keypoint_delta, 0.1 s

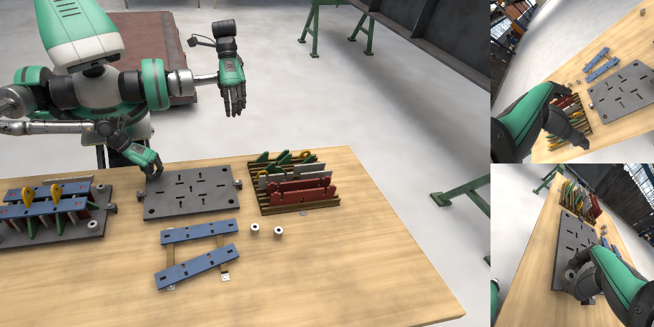R -302 751 744, 6 100 -1, 99 -6 -14, 21, tips 16 27 124, 24 63 126, 6 63 125, -10 43 56, -22 42 51. L -39 505 825, 0 100 0, -25 0 97, 96, tips 15 12 123, 21 -106 124, 4 -106 125, -13 -107 122, -28 -104 102. Base. Camera 794, 3 68 73, 100 -4 0

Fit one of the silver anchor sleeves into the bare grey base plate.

R500504500515500498486502502t501513497i499493498m500494497r500499500l501499500 L500500500
